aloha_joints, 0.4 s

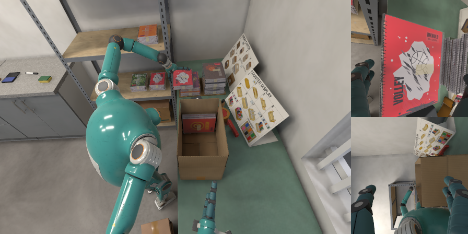R joints -56 37 74 108 -14 82 -77, 113 -505 341, 80 60 0, 0 0 -100, 126, tips 0 -75 146, 12 74 146, -12 74 147. L joints 116 76 -123 103 -100 37 25, 574 318 136, 50 -3 -87, 72 -54 43, 126, tips 0 102 126, 12 -75 145, -12 -77 145. Torso joints 475. Base. Camera -61 -611 1015, 32 54 -78, 80 -60 -9
[2.028, 1.319, -2.139, 1.797, -1.740, 0.649, 0.428, 1.00, 0.000, 0.102, 0.126, 0.012, -0.075, 0.145, -0.012, -0.077, 0.145, -0.973, 0.642, 1.290, 1.882, -0.237, 1.435, -1.352, 1.00, 0.000, -0.075, 0.146, 0.012, 0.074, 0.146, -0.012, 0.074, 0.147, 0.475, 0.000, 0.000, 0.000]

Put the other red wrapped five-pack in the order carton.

[1.944, 1.479, -2.133, 1.897, -1.919, 0.411, 0.520, 1.00, 0.000, 0.102, 0.126, 0.012, -0.056, 0.147, -0.012, -0.058, 0.147, -0.973, 0.643, 1.289, 1.882, -0.239, 1.435, -1.352, 1.00, 0.000, -0.075, 0.146, 0.012, 0.074, 0.147, -0.012, 0.074, 0.147, 0.475, 0.000, 0.000, 0.000]
